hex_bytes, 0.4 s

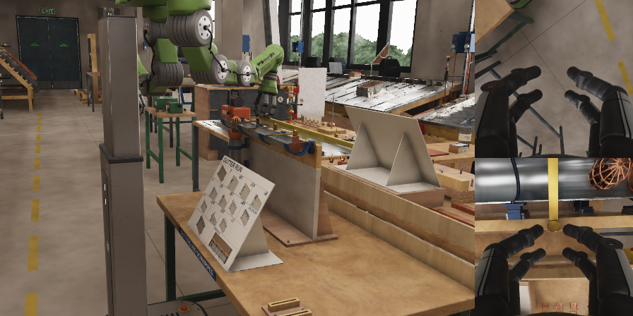R 114 257 1956, -16 98 -7, -37 1 93, 25, tips 19 -21 147, 18 20 146, -18 20 147, -18 -20 146. L -495 295 2188, 0 100 0, -98 0 22, 33, tips 19 24 146, 18 -25 147, -18 -24 147, -18 24 147. Base. Camera 647, 0 22 97, 100 -2 0

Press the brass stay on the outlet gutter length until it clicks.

81B7FA7CB800800800D1F80081F8008007E97F68007E780A800812800800800800800800800BC7800800800800800800800800800800800800800800800
